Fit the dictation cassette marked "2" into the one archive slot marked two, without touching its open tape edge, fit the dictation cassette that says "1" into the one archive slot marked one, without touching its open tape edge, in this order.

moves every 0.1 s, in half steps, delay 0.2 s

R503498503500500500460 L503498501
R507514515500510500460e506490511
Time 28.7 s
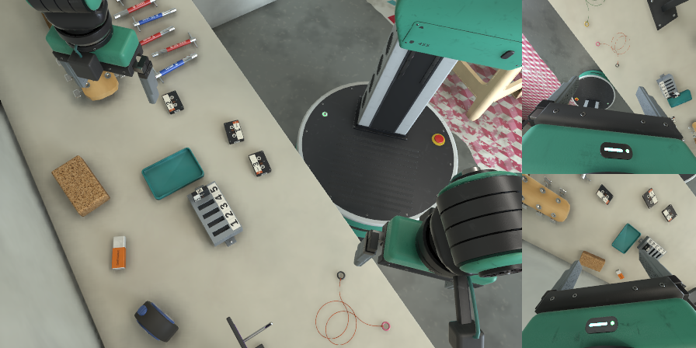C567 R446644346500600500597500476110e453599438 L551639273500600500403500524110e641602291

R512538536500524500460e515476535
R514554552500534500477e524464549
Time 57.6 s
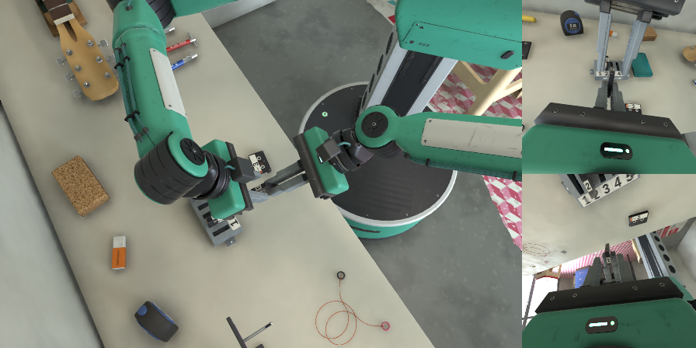C567 R505669313552583521469495595030e451639391 L508673315421557478470495595007e628598297

R505500503
hold
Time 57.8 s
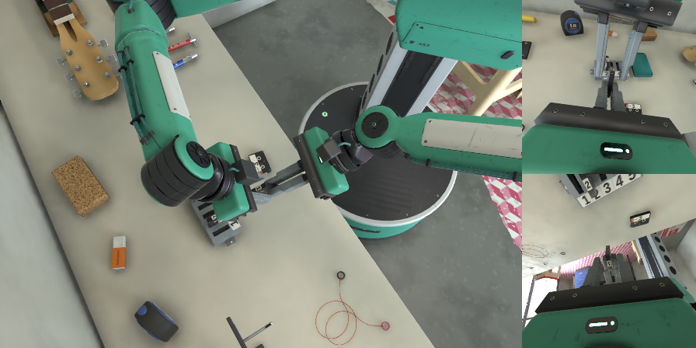C567 R506671314552583521469495595030e451640391 L508673315421557478470494595007e628598297

R503498501500500500470
hold
hold
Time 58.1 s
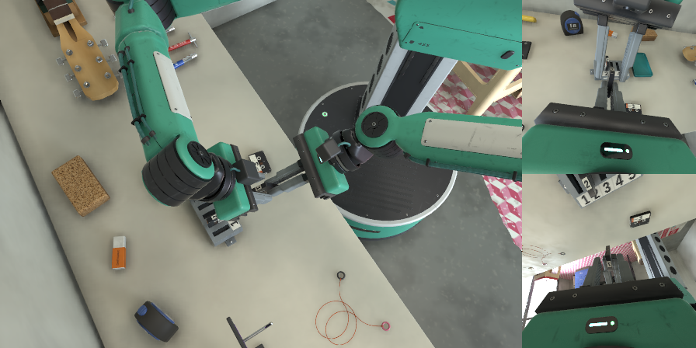C567 R506671314552583521469495595030e451640391 L508673315421557478470494595007e628598297

hold
R503496501
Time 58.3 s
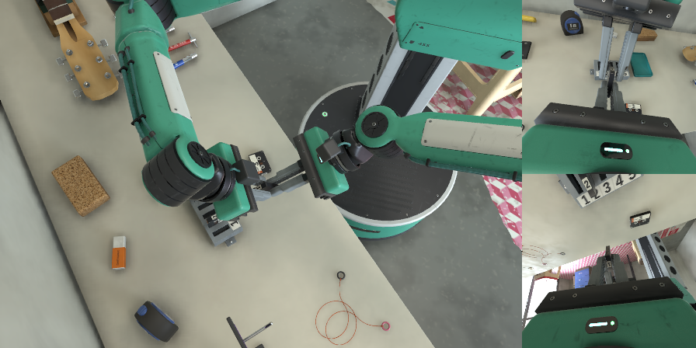C567 R506671314552583521469495595008e451640391 L508673315421557478470495595007e628598297

hold
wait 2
L503498501500500500519
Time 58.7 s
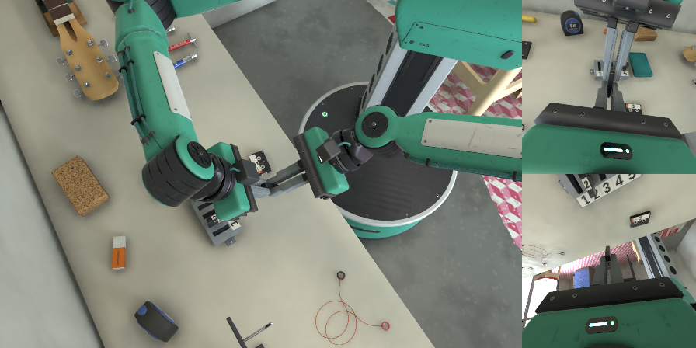C567 R506671314552583521469495595007e451640391 L508673315421557478469495595007e628598297

hold
hold
hold
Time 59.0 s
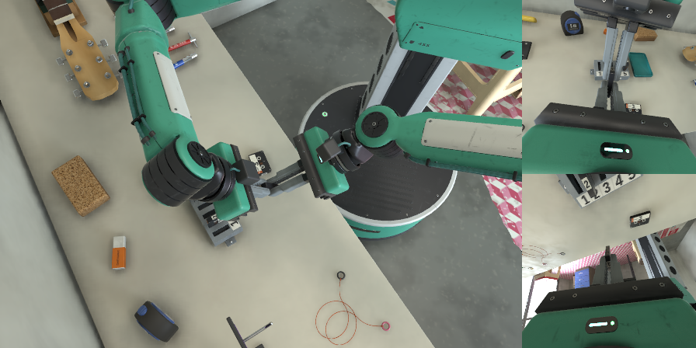C567 R506671314552583521469495595007e451640391 L508673315421557478469495595010e628598297

L512490505
L531476511
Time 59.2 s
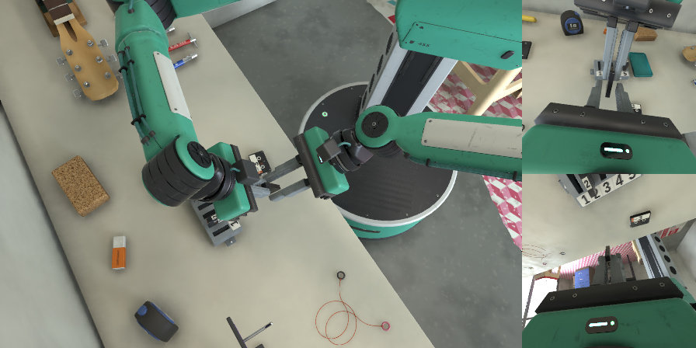C567 R506671314552583521469495595007e451640391 L508673315421557478469494595026e628598297

R494498495496498508500 L551464515500500500534
R478498484489492518500 L560458519
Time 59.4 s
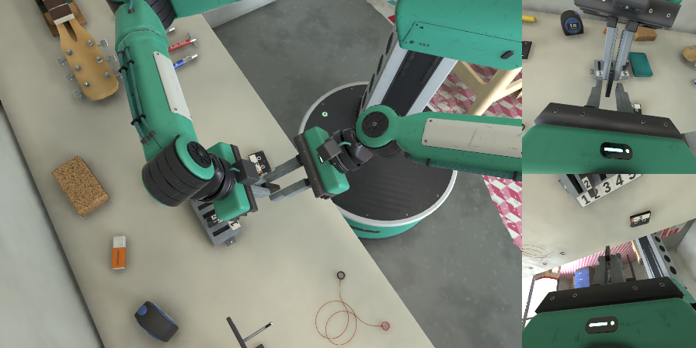C567 R506671314552582521469495595007e451640391 L508673315421557478469495595026e628598297

R466500477486488528500 L558458517
R461502475484486530500 L547466515e534464502
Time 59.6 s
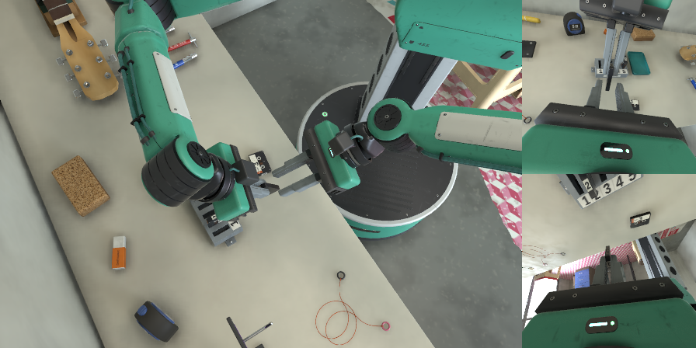C567 R505671313551584521468496595007e451640391 L513669316421557478469494595027e632594296

R458500473482486531500 L530478509
R460498473482486531500 L514490506
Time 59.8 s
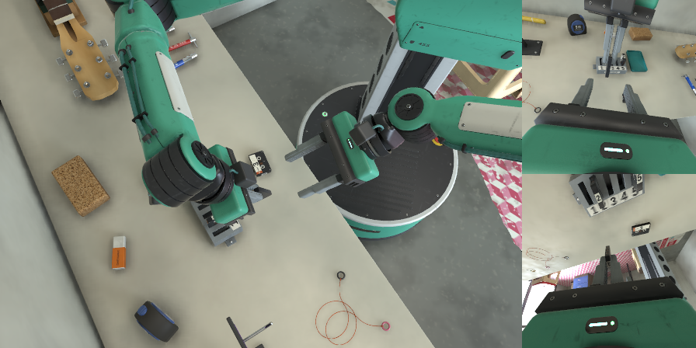C567 R501671311542589519465497593007e452639389 L520665318421557478469495595060e638591295

R462500472482486531500 L505496503
R462504474482486529500
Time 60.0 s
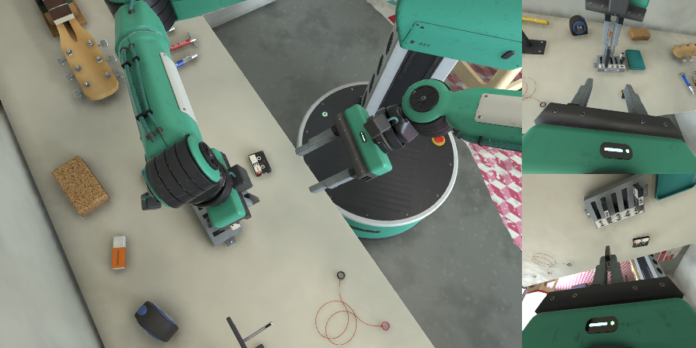C567 R496671308530594515460498592007e452637387 L523662319421557478470495595060e640587296

R468522479484488528500
R479548486485490526500
